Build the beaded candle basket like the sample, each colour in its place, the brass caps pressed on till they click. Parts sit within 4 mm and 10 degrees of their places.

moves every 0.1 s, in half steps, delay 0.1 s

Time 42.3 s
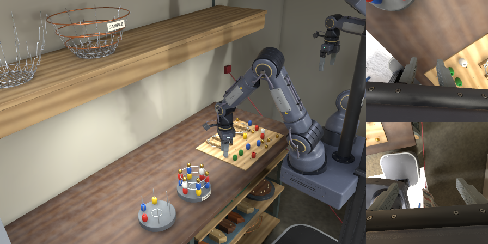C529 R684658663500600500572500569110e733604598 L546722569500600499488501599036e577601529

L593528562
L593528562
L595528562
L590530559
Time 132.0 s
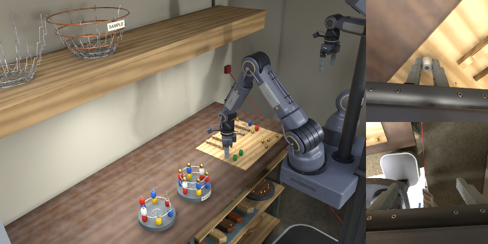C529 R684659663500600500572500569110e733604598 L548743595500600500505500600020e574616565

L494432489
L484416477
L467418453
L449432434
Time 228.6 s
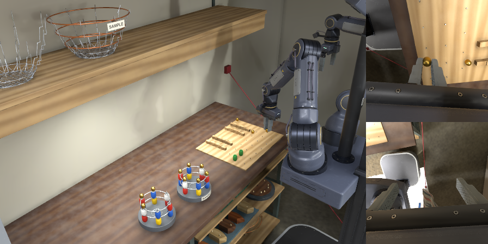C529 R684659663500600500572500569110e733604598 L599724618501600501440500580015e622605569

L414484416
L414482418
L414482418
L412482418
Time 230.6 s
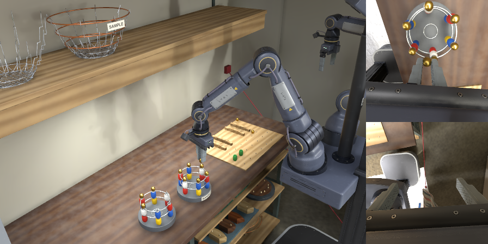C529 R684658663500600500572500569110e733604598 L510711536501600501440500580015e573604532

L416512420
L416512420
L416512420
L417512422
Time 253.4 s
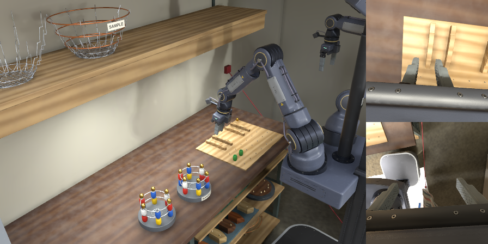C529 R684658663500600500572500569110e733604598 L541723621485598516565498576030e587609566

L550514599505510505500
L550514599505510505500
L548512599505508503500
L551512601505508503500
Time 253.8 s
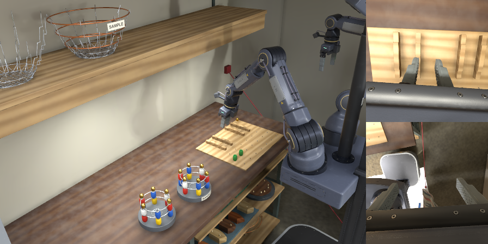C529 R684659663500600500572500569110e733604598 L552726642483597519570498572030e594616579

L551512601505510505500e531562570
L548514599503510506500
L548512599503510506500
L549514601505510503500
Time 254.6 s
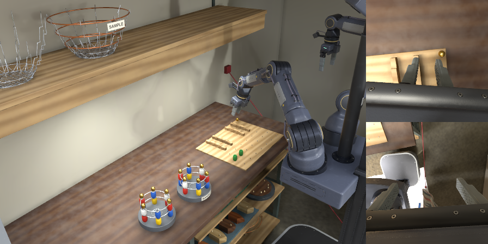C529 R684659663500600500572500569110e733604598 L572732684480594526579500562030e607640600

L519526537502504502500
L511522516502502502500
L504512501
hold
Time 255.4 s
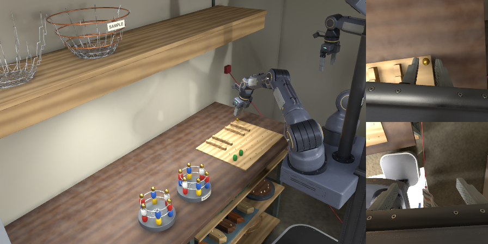C529 R684659663500600500572500569110e733604598 L574738690479594527580500560030e608649603

L503540493
L501534494
L501522494
L501508494
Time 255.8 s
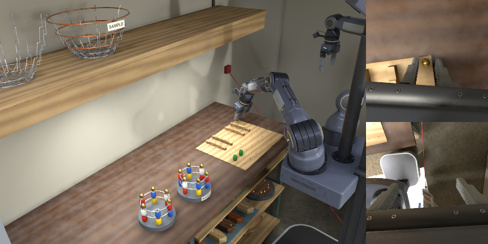C529 R684659663500600500572500569110e733604598 L575745690479594527580500560030e607653604

hold
hold
L501500496500500500470
hold
hold
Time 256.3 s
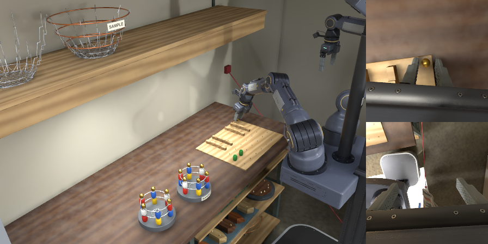C529 R684659663500600500572500569110e733604598 L575745690479594527580500560030e607653605

hold
hold
hold
hold
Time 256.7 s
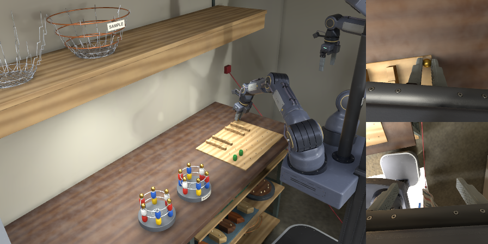C529 R684659663500600500572500569110e733604598 L575745690479594527580500560015e607653605

hold
hold
L499500494
L498500490
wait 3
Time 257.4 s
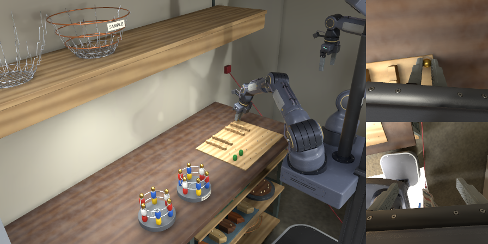C529 R684659663500600500572500569110e733604598 L574745689479594527580500560015e607653604

L499482496
L499458492
L492428479
L485418460
L469430432
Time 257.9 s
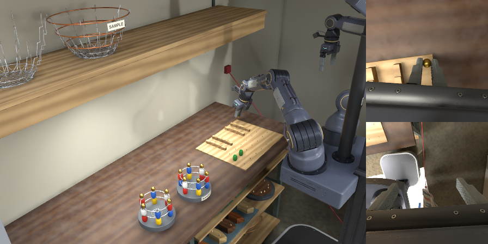C529 R684659663500600500572500569110e734604598 L573735687479594527580500560015e607642600

L457456408
L449476395
L446482392
L448484394
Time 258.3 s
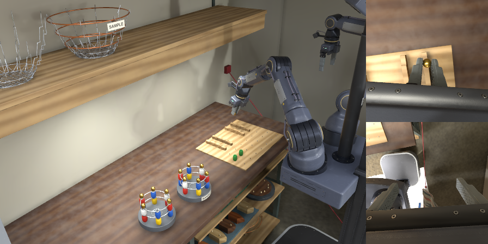C529 R684659663500600500572500569110e733604598 L564726669480594527580500560015e602625589

L448484394
L448484392
L448484394
L448484394
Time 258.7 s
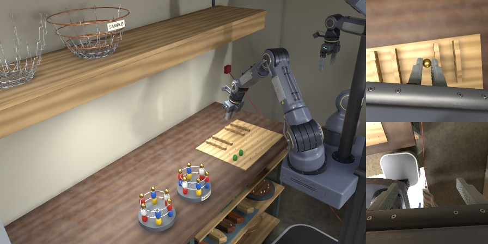C529 R684659663500600500572500569110e733604598 L553723648479594527580500560015e594614576

L448484392
L448486394
L448484394500500500500
L449484395
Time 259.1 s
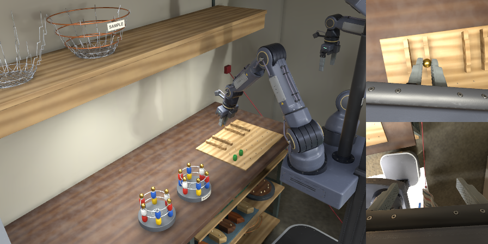C529 R684659663500600500572500569110e733604598 L542719626480594527580500560015e586606560

L451484395
L450486393
L448486394
L448484392
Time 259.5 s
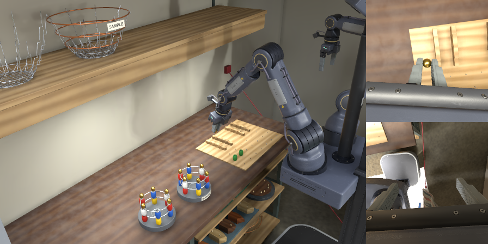C529 R684659663500600500572500569110e733604598 L532716605480594528580500560015e580603543

L448484394
L448484394
L451484395
L451486395
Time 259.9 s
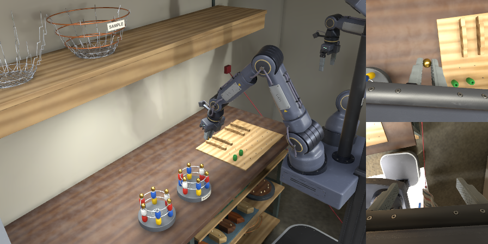C529 R684658663500600500572500569110e733604598 L521712583480594528580500560015e577601527

L448486392
L448492394
L448496392e478514482
L448504392
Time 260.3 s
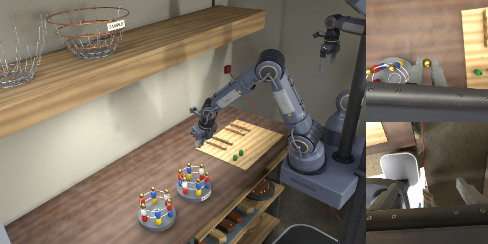C529 R684658663500600500572500569110e733604598 L510710562480594528580500560015e576602517

L448506392
L448510392
L448510394
L450512393
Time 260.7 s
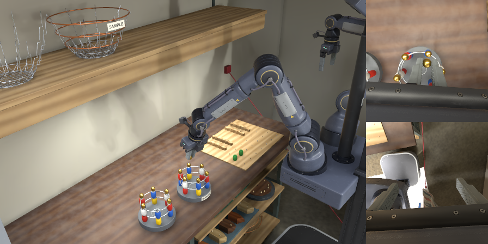C529 R684658663500600500572500569110e733604598 L499711540480594528580500560015e571606512

L451510395
L450510393
L451510395
L451510395
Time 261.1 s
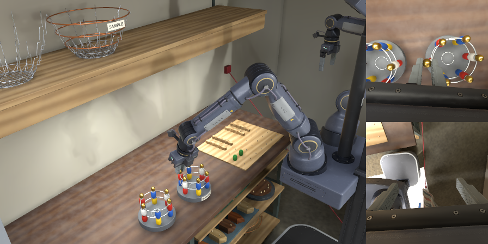C529 R684658663500600500572500569110e733604598 L487713515480594528580499560015e564612507

L451510395
L450510393
L451510397
L457508408
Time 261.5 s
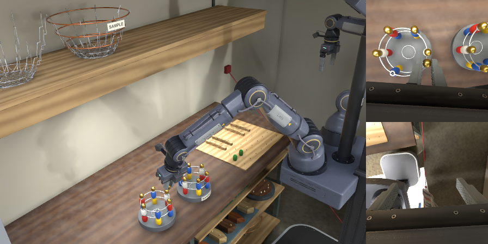C529 R683658663500600500572500569110e733604598 L477715496480594528580499560015e555624500

L464506425
L476504447
L488502466
L495500485
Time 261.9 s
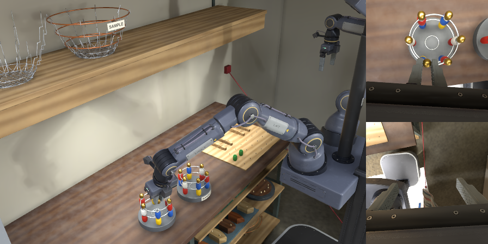C529 R683658662500600500572500569110e733604598 L470716482480594528580499560015e550633495

hold
hold
L504500501
L504502501
L505512503
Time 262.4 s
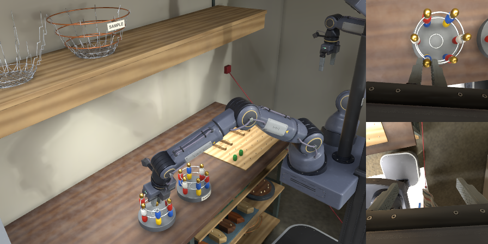C529 R683658662500600500572500569110e733604598 L470716481480594527580500560015e550633494

L505526505
L505532503
L504530499
L504524499
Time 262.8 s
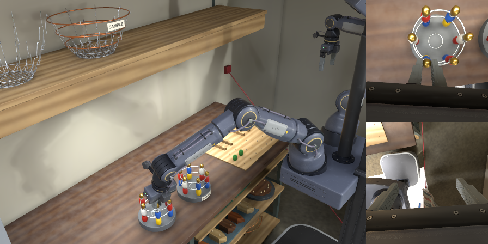C529 R683658663500600500572500569110e733604598 L470721482480594527580500560015e549635494

L504522499
L504522499
L504524499
hold
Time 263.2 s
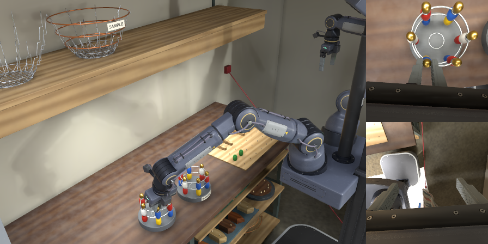C529 R684658663500600500572500569110e733604598 L470723482479594528580500560015e549636494

L504524497
hold
hold
L504510497
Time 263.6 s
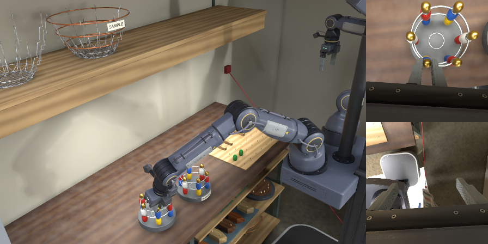C529 R684659663500600500572500569110e733604598 L470724482479594528580500560016e548636494

L504502497500500498514
L504500497
hold
hold
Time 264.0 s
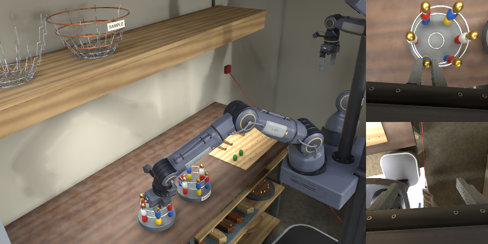C529 R683658663500600500572500569110e733604598 L470724482480594528580500560015e549636494

hold
hold
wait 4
L505500503
hold
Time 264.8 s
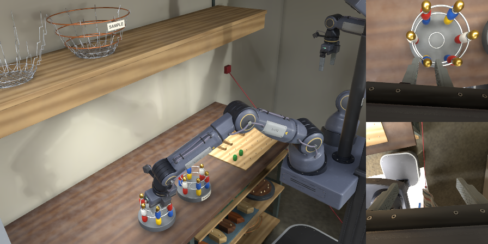C529 R683658662500600500572500569110e733604598 L470724482480594528580500560030e549636494

L505498503
L504500501
hold
hold
L504486499
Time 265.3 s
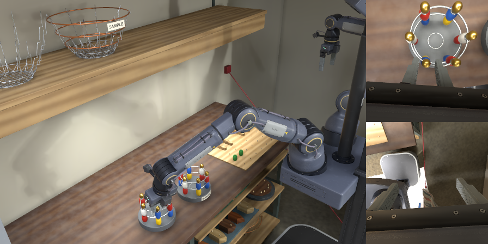C529 R683658662500600500572500569110e733604598 L470723483480594528580500560030e549635494

L504466499500500500530
L517440493493500495500
L536420485484500489500
L564428472477500484500
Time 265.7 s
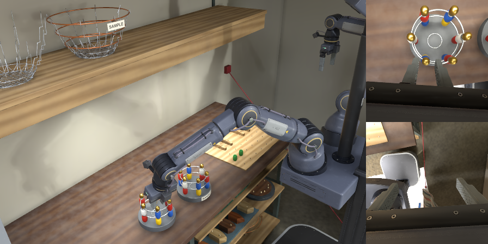C529 R683658662500600500572500569110e733604598 L472715482482595525580500560030e552629497

L592454459474500480500
L602478455474500480500
L594486459476500482500
L568494469483500487500e513478524
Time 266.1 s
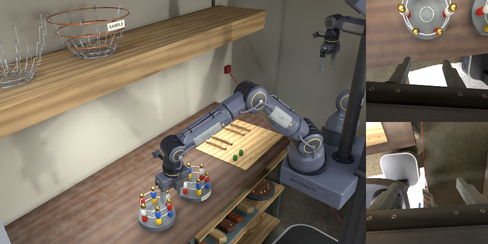C529 R684658662500600500572500569110e733604598 L489705474494600507580500560060e561617501

L545498480490500492500
L525500489495500495500
hold
hold
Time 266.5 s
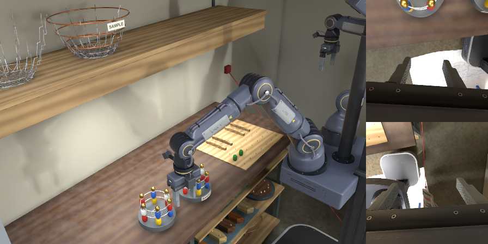C529 R683658663500600500572500569110e733604598 L497705470500600500580500560060e563615503

hold
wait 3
L502502498
hold
hold
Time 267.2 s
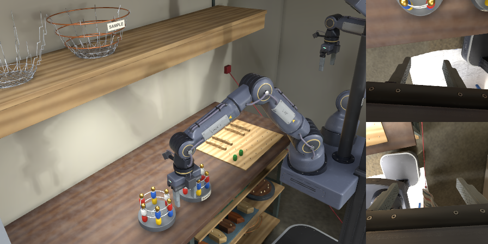C529 R683658663500600500572500569110e733604598 L497705470500600500580500560060e562615502

hold
hold
hold
hold
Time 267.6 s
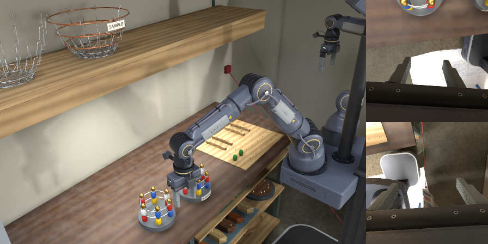C529 R683658663500600500572500569110e733604598 L497705470500600500580500560060e562615502

hold
hold
hold
hold
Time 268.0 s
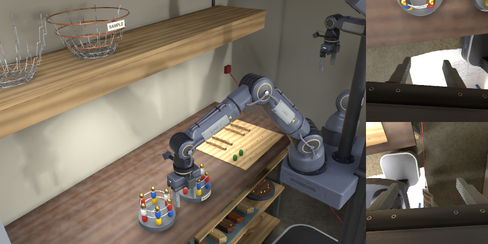C529 R683658663500600500572500569110e733604598 L497705470500600500580500560060e562615502

done
